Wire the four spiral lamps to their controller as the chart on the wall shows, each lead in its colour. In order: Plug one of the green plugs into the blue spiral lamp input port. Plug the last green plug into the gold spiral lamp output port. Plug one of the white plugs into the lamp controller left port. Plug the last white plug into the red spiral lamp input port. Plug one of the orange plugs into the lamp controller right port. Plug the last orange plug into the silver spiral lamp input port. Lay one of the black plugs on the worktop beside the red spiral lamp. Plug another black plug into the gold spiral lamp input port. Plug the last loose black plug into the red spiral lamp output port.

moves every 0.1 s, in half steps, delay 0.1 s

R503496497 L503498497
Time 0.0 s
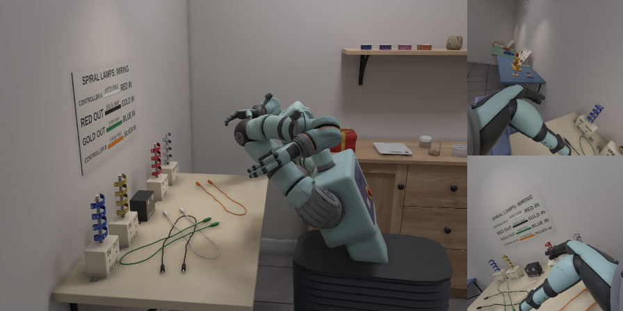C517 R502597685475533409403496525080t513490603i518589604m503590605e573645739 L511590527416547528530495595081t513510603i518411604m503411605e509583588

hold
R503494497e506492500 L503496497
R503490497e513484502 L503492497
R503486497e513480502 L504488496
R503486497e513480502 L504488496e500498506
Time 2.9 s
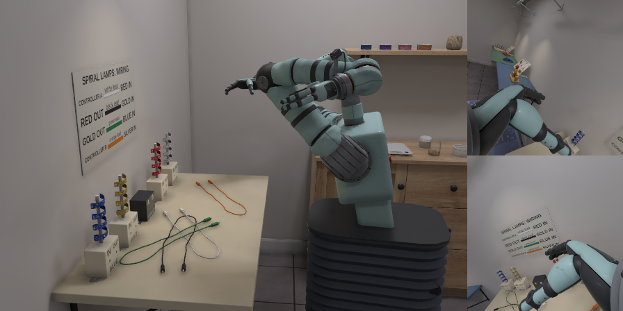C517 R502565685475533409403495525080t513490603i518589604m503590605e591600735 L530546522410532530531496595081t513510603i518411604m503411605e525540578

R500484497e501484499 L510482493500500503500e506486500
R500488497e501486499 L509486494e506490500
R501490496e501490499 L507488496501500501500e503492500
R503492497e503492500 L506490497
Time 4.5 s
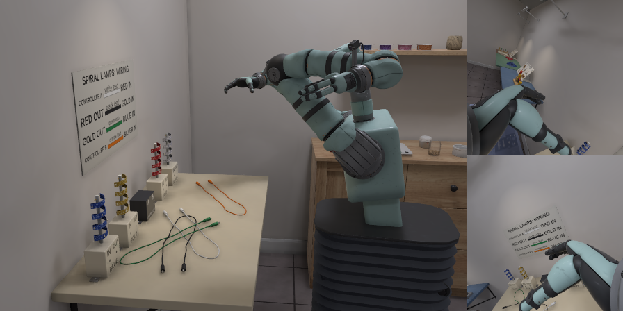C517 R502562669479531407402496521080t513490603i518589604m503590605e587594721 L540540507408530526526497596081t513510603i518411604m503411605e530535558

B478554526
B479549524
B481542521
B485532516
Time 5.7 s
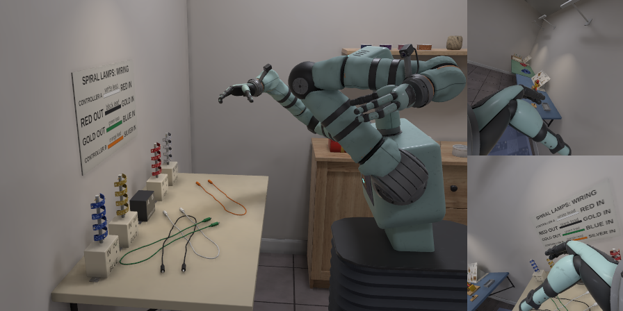C517 R499562619489532406401496510080t513490603i518589604m503590605e581594682 L555541462406530516515496599081t513510603i518411604m503411605e541535516

hold
hold
hold
hold
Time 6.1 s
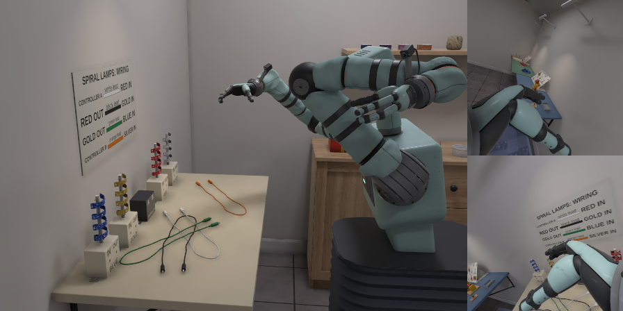C517 R499562619489533406401496510080t513490603i518589604m503590605e580594682 L555541461406530516515496599081t513510603i518411604m503411605e541535516

Ri499500500m500493500
Ri497500500m500474495
Ri496500500m501455478
Ri496500500m502457461
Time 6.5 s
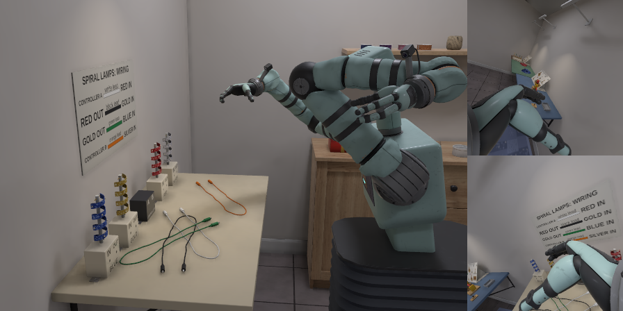C517 R499562618489533406401496510080t513490603i517589604m503580605e580594682 L555541461406530516515496599081t513510603i518411604m503411605e541535516

Rm501475464
Rm500492482
Rm500498494
Rm500499497
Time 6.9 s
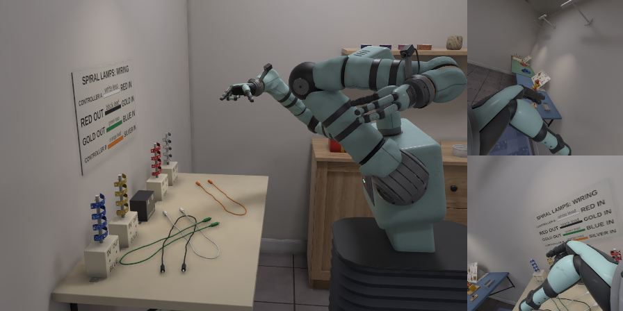C517 R499562619489532406401496510060t513489603i513588604m505537566e580594682 L555541462406530516515496599081t513510603i518411604m503411605e541535516

hold
hold
R504496493496498499500
R507496487490496496500e500504500
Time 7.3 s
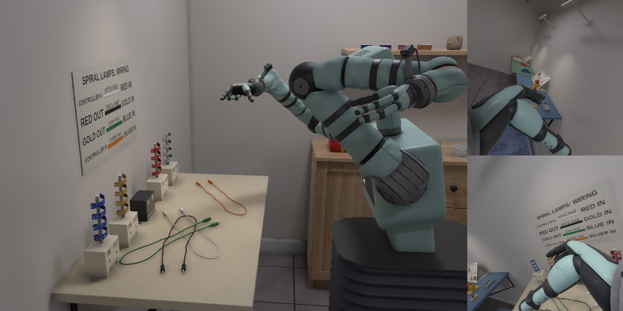C517 R499562619489533406401496510060t513489603i513588604m505536563e580594682 L555541461406530516515496599081t513510603i518411604m503411605e541535516

R507496485486494494500e500504500
R510496482482492493500e500506500
R511496480477490491500e499508499
R513494479473488487500e499510499
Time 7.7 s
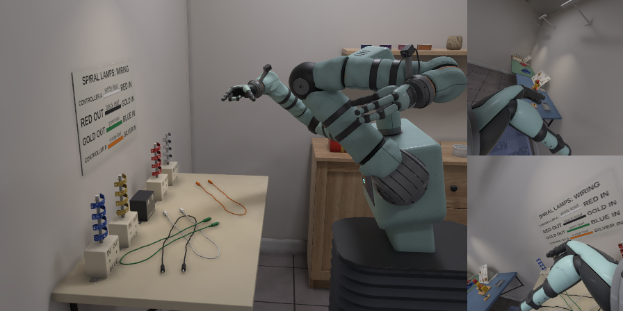C517 R500561616495523403400501506060t513489603i513588604m505536563e581595682 L555541461406530516515496599081t513510603i518411604m503411605e541535516

R513492479468488484500e499512499
R511490480462488481500e500514500
R509488483456488478500e499514499
R507488487452488474500e501516499
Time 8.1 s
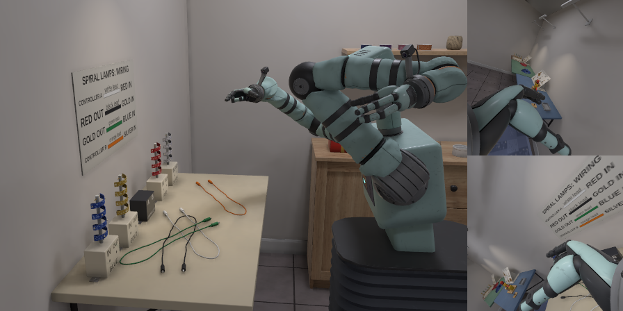C517 R503560611505498400401513495060t513489603i513588604m505536563e581597682 L555541461406530516515496599081t513510603i518411604m503411605e541535516

R503486494448490470500e501516499
R496490501445492464500e503518500
R487496507441494460500e506520500
R479502515438496454500e504522499
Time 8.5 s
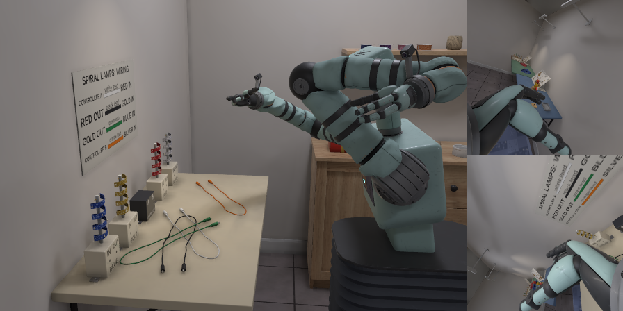C517 R503556611507458409407531479060t513489603i513588604m505536563e582601682 L555541461406530516515496599081t513510603i518411604m503411605e541535516

R470512524437498447500e503520497
R460530531434500441500e507522499
R454548534433502434500e507524499
R452570534433504426500e510524499
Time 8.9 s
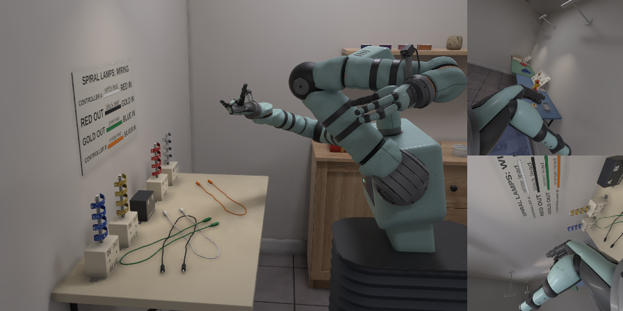C517 R495559618483422440424549457060t513489603i513588604m505536563e584605682 L555541461406530516515496599081t513510603i518411604m503411605e541535516

R452596534434506419500e513524499
R459620527437506413500
R469642514439506406500
R483662494440504399500e504522496
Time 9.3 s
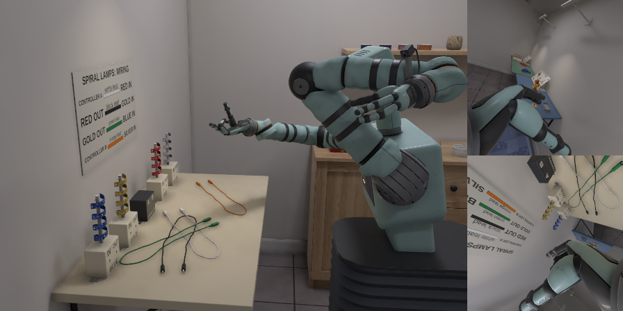C517 R482581627433428482457558431060t513489603i513588604m505536563e587610682 L555541461406530516515496599081t513510603i518411604m503411605e541535516

R497676463442500389500e486526489
R502666414450496384500
R494610383473494401500e403490467
R485548380496494428500e383462458
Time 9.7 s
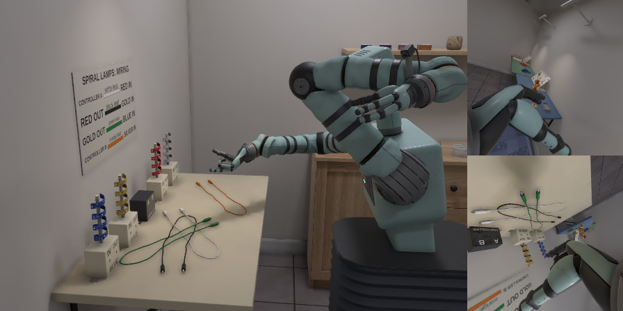C517 R479621619400497500499540408060t513489603i513587604m505536563e583616679 L555541462406530516515496599081t513510603i518411604m503411605e541535516

R481508392515496449500e382444451
R484488407524500462500e389430444
R491476422530508468500e399418437
R495472438534518472500e409406427
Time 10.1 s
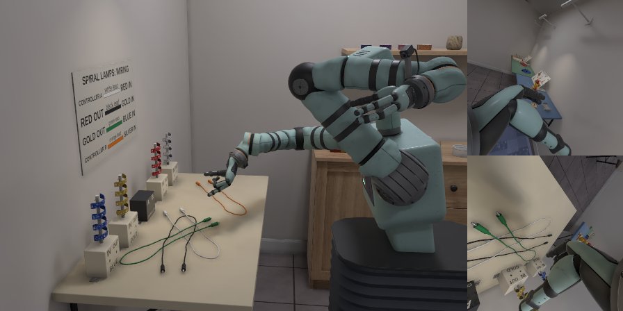C517 R475629595408539500517542411060t513489603i513587604m505536563e558606668 L555541461406530516515496599081t513510603i518411604m503411605e541535516

R496482456533536468500e420402419
R503502477524560459500e434410413
R513524499513578459500e448430413
R520534509505590465500e464452426
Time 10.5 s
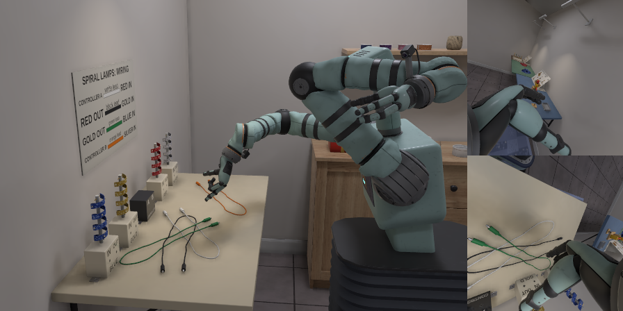C517 R475628587426558535507558419060t513489603i513587604m505536563e541586651 L555541461406530516515496599081t513510603i518411604m503411605e541535516

R524534516503596472500e471468430
R525530517503596480500e475476435
R524526516504596490500
R520518514508594500500
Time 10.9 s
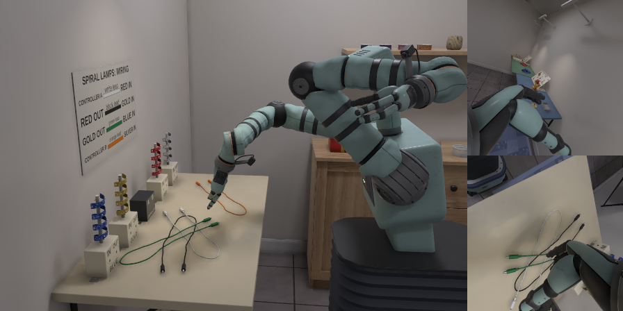C517 R481636591480567572465563431060t513489603i513587604m505536563e534577636 L555541461406530516515496599081t513510603i518411604m503411605e541535516

R515506513513588507500
R513500510514584514500
R508494509517578520500e492494449
R503488509518572524500e493496450
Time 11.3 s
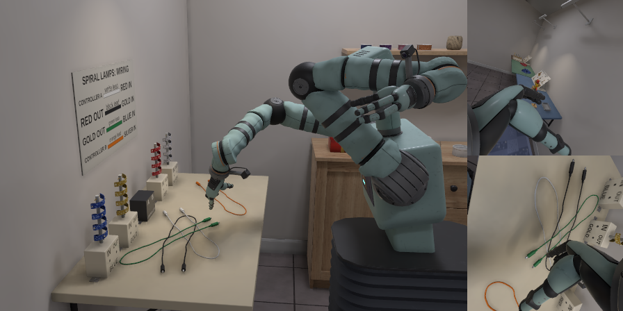C517 R486639594529561574428565475060t513489603i513587604m505536563e532572624 L555541461406530516515496599081t513510603i518411604m503411605e541535516

R500484508518566530500e496490453
R497480508518560533500e499490459
R496478507518554533500e500492460
R494476506518548533500e500494460
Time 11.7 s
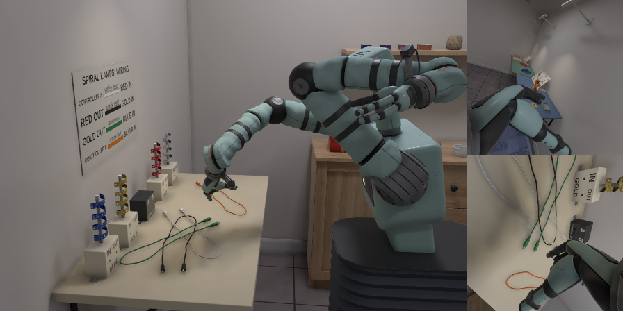C517 R486636596552561560416547525060t513489603i513587604m505536563e531570614 L555541461406530516515496599081t513510603i518411604m503411605e541535516

R493476504515542533500e500496466
R493474504514538531500e502496470
R494476503513532527500e500500472
R496478501511526526500
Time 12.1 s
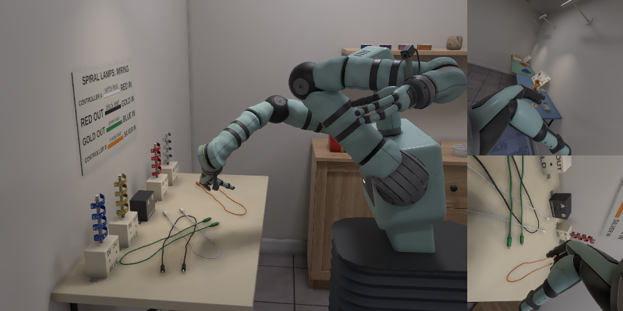C517 R484631596555567549421522558060t513489603i513587604m505536563e532568607 L555541461406530516515496599081t513510603i518411604m503411605e541535516

R497482503510522521500
R497482503508516517500
R497484500506512514500
R499488501504508510500
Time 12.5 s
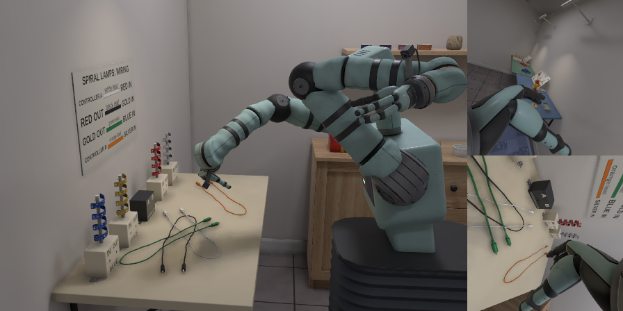C517 R483628596552573545430505572060t513489603i513587604m505536563e532566602 L555541461406530516515496599081t513510603i518411604m503411605e541535516

R501494501503504506500
hold
hold
hold
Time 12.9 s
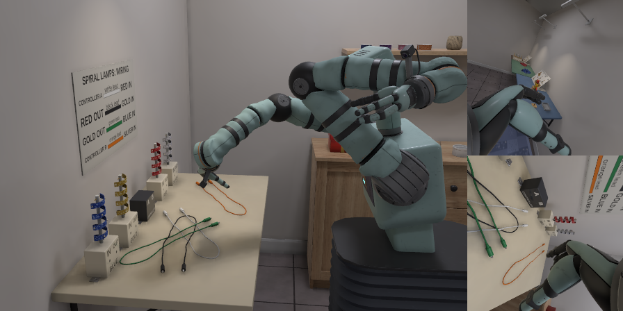C517 R482627596550574545433500574060t513489603i513587604m505536563e533565601 L555541461406530516515496599081t513510603i518411604m503411605e541535516

hold
R503496503
R506494503
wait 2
R503496500
hold
R501500501t500502501i500497501
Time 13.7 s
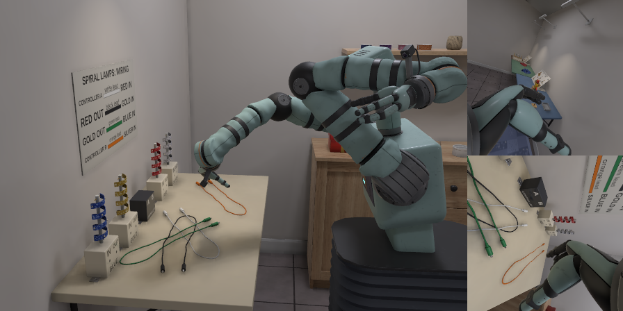C517 R483626596550574545433500574060t513489603i513587604m505536563e533565601 L555541461406530516515496599081t513510603i518411604m503411605e541534516

R500514500499500501500t500508501i500492499
R497528500496500504500t500510498i500488493e490528507
R496534501497500506500t500512494i500488489
R497536503497500506500i500490488
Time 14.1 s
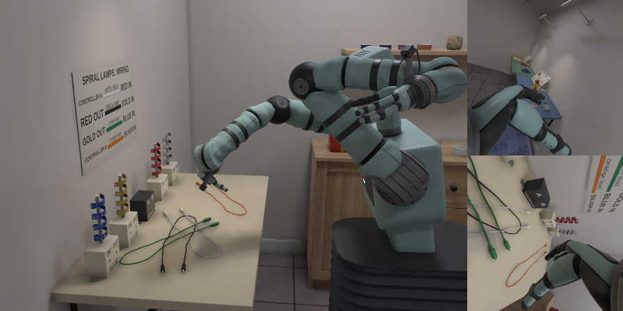C517 R482631596549576543433500575047t512496603i513575601m505536563e532567602 L555541461406530516515496599081t513510603i518411604m503411605e541535516

R497534500494500506500i501491492
R497536500494500506500t497498492i501490496
R496536501493500510500i501491499
R496534501490500513500t499499488i501495500
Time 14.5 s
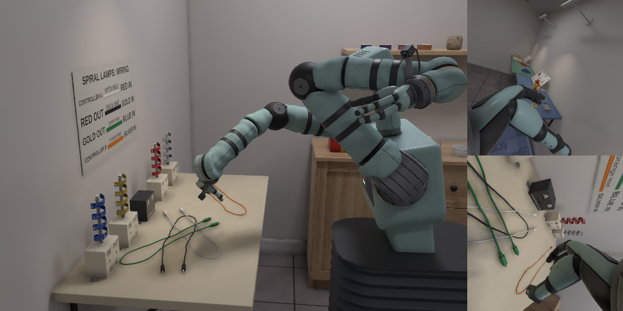C517 R480640596545579541433500575029t514508601i514563591m505536563e531572603 L555541461406530516515496599081t513510603i518411604m503411605e541535516

R497534503489500511500t499506492i500497500
R499534504489500511500t500510495
R499534507491500511500t501510497
R501534510493500510500t500503499
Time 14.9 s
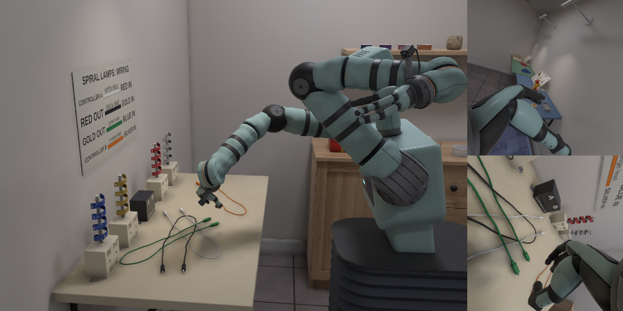C517 R479648596538586534434500575021t513514591i514559591m505536563e530575606 L555541461406530516515496599081t513510603i518411604m503411605e541535516

R503534514t500503499i501495499m500500498
R503532517t500499500i500500501m500500499
R504526516t501503500i500501500
R506518514m500500501
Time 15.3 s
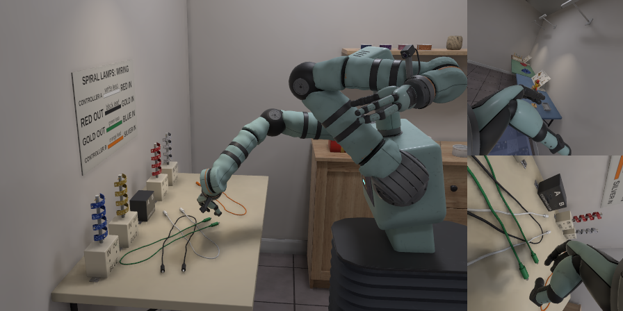C517 R479656599536588532434500575017t514517590i514557592m505536562e529579609 L555541461406530516515496599081t513510603i518411604m503411605e541535516

R506510509
hold
hold
hold
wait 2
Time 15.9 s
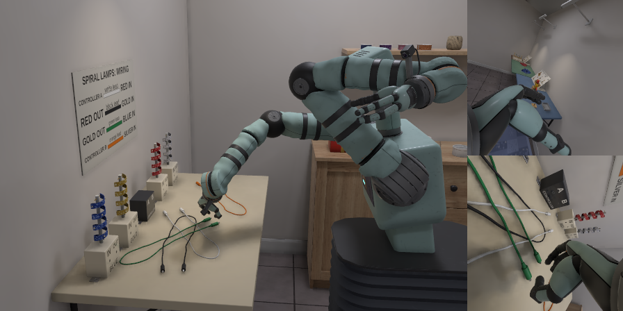C517 R479659601536588532434500575015t514520590i514559591m505536562e529581611 L555541461406530516515496599081t513510603i518411604m503411605e541535516

R504514501499502501500
R507530504
R507534504
R506532503
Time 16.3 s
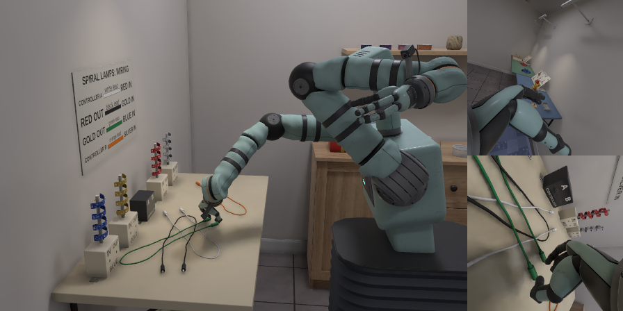C517 R480663601535588531434500575015t514520590i514559591m505536562e529583611 L555541461406530516515496599081t513510603i518411604m503411605e541535516

R504524501
R503516500
R503508500
hold
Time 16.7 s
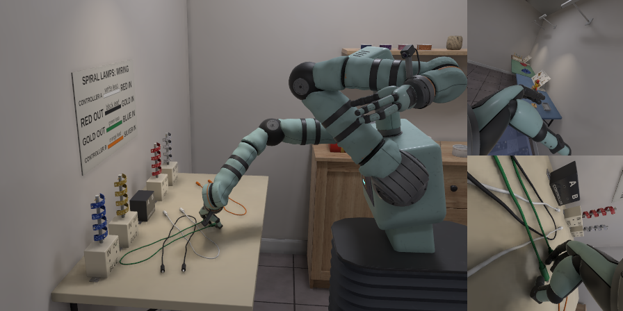C517 R480668601535588531434500575015t514520590i514559591m505536562e529587610 L555541461406530516515496599081t513510603i518411604m503411605e541535516

R504502501499502499500i500500501
hold
hold
Rt501502501i500498501
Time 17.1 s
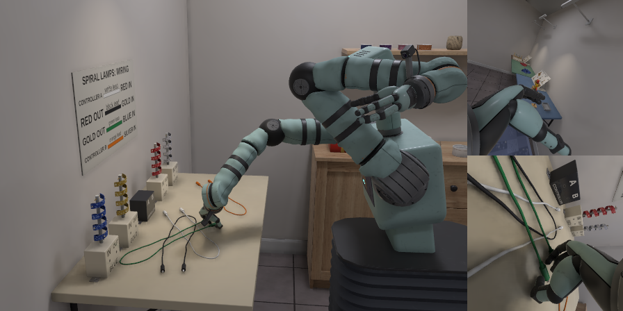C517 R480668601536588531435500576015t514520590i514559591m505536562e529588610 L555541461406530516515496599081t513510603i518411604m503411605e541535516

R503500500t501505501i501496501
hold
R504500501i501495500
Ri500495500
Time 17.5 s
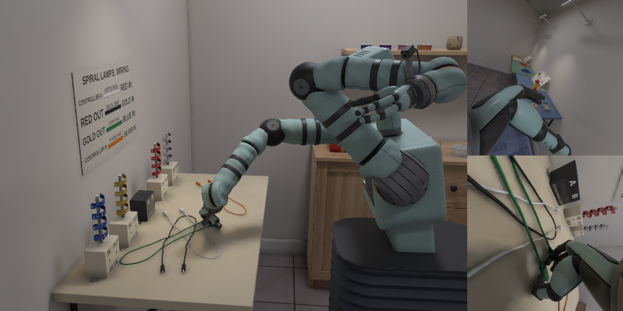C517 R480668601536588531435500576010t514524591i515556591m505536562e529588610 L555541461406530516515496599081t513510603i518411604m503411605e541535516

hold
Rt500502500i500496501
R503500503i500496501
Rt500502500i500495500
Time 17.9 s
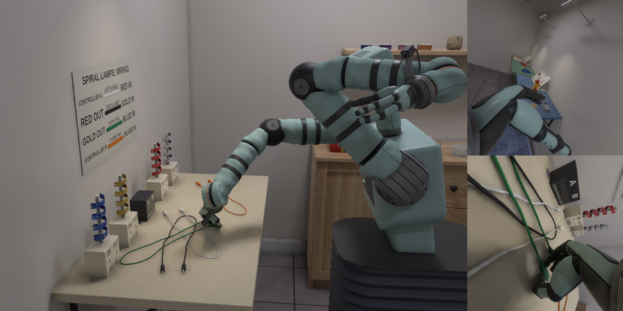C517 R480668601536588531435500576005t514526591i515552592m505536562e529588610 L555541461406530516515496599081t513510603i518411604m503411605e541535516

Rt500503500i500495500
Ri500495500
R504496499t500499500i500499500
R504486499500496500500t501501498i501498498m500500499
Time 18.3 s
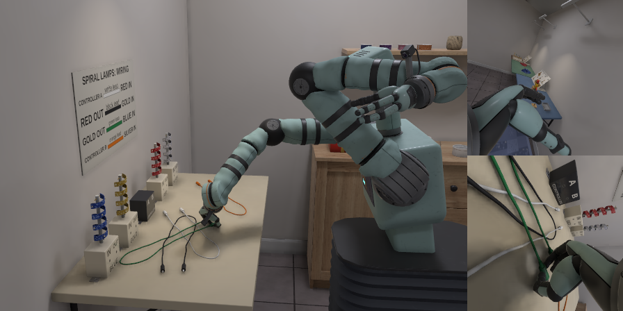C517 R480668601536588531435500576002t514527591i515549592m505536562e529588610 L555541461406530516515496599081t513510603i518411604m503411605e541535516

R503472500500494500500t501504497i501496497m500500497
R501456499500490500500t501503498i501497498
R503446494500486500500i500498500m500500497
R503448489500480500500t500502500m500500497
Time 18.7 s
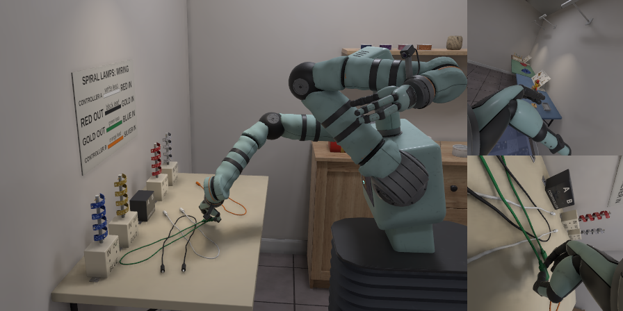C517 R480661601534588533430500572002t515527590i516548591m505536560e529583612 L555541461406530516515496599081t513510603i518411604m503411605e541535516

R502456484500476500500
R500470483500470500500i500497499m500500498
R502482484500466500500t500503499
R503486486500464500500
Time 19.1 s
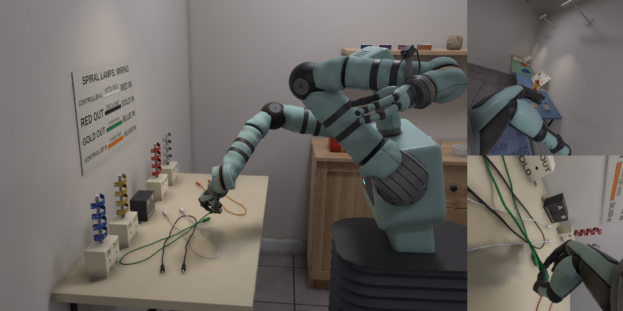C517 R479654597526588539417500555002t515527590i515548592m505536557e530575615 L555541461406530516515496599081t513510603i518411604m503411605e541535516

R503486486500464500500
R502486484500464500500
R503486483500464500500
R503488483500464500500
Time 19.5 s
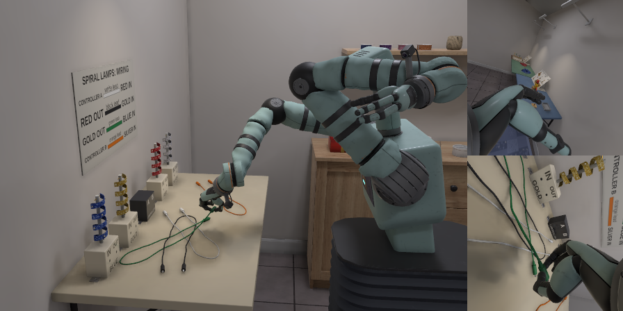C517 R479651594514588545405500530002t515527590i515548592m505536556e531572619 L555541461406530516515496599081t513510603i518411604m503411605e541535516

R502490482500464500500
R502490482500464500500
R502490482499464499500
R502490482499464499500
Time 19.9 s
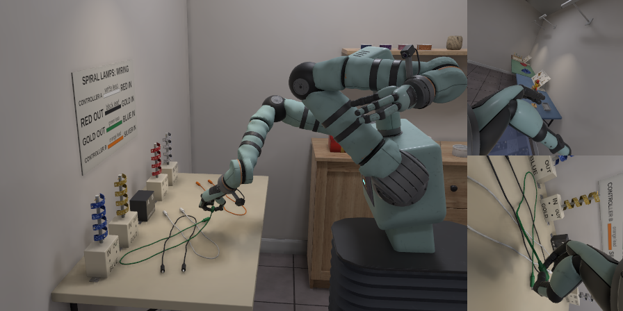C517 R479649590501588547400500502002t515527590i515548592m505536556e532571624 L555541461406530516515496599081t513510603i518411604m503411605e541535516

R502490482500464500500
R502490482500464500500
R502490482499464501500
R503492483499464501500
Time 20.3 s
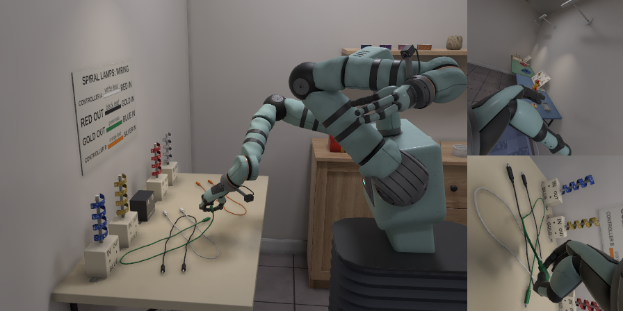C517 R478647585488588546403500475002t515527590i515548592m505536556e534571630 L555541461406530516515496599081t513510603i518411604m503411605e541535516

R502492484500464500500
R502494484500464500500
R502494484500464500500e507500518
R502492484499464499500
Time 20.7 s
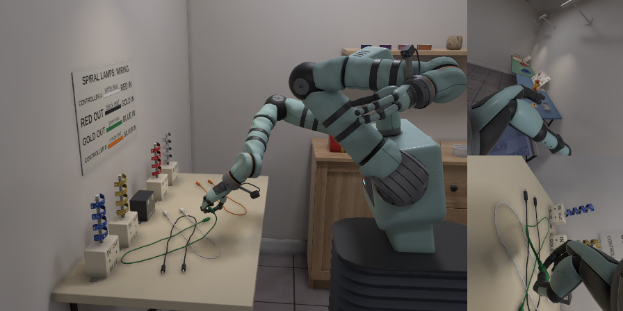C517 R478647582476588541414500449002t515527590i515548592m505536556e535572635 L555541461406530516515496599081t513510603i518411604m503411605e541535516

R500492483499464499500t500504499i501496498m500501499
R502494484499464501500i501495498m500501498
R502492484499464501500t500505498i501495497
R502492484500464500500t501506498i501494497m500500498
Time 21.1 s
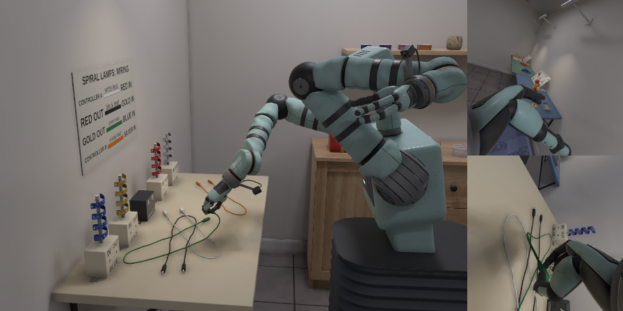C517 R477646578465588533432500427002t514527591i516548592m505537555e537572639 L555541461406530516515496599081t513510603i518411604m503411605e541535516

R500494486500464500500t501507497
R499494484499464499500t501505498
R500494483499464499500t500503498i500497498e501484493
R502494484500464500500t500504498i501496498e500478486
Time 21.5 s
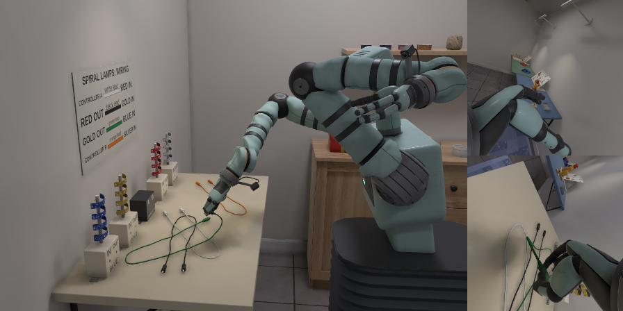C517 R476645574458588522454500411002t515528591i515547592m505537554e538571641 L555541461406530516515496599081t513510603i518411604m503411605e541535516

R503494486500464500500t500503499m500500501e499472479
R503496486500468500500i500497498e496468467
R500496489500474500500m500500502e496464462
R499492490499480501500e496500490
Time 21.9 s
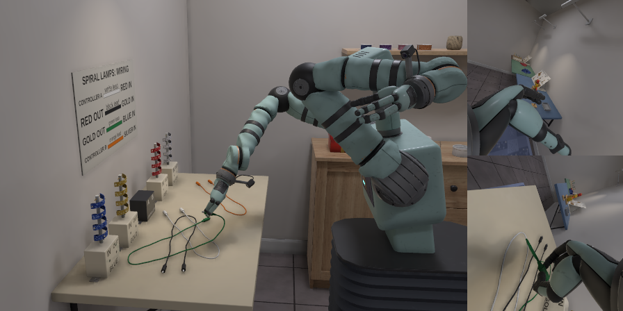C517 R476644570454588511478500402002t515527591i515548591m505537554e538565637 L555541461406530516515496599081t513510603i518411604m503411605e541535516

R501494493499484501500e496536521
R504498499500490500500
R506498500
hold
